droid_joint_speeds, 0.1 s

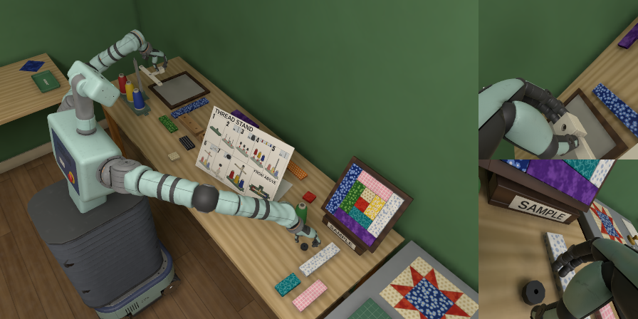R joints 84 84 -113 49 -84 36 -149, 537 -715 49, 0 0 -100, 63 -78 0, 49, tips 13 9 105, 20 70 105, 6 70 105. L joints 64 73 -17 102 105 -114 71, 567 338 272, 0 0 -100, -100 -1 0, 21, tips 12 -22 104, 20 -55 105, 6 -55 105. Torso joints 175. Base. Camera -134 -1133 1287, 44 53 -72, 78 -63 1

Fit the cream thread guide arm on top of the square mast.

[-0.03, -0.03, 0.01, -0.03, 0.03, -0.01, -0.01, 0.39, 0.000, 0.000, 0.000, 0.000, 0.000, 0.000, 0.000, 0.000, 0.000, -0.52, 0.26, 0.72, -0.35, 0.30, 0.02, -0.75, 0.93, 0.000, 0.000, 0.000, 0.000, 0.000, 0.000, 0.000, 0.000, 0.000, 0.005, 0.000, 0.000, 0.00]
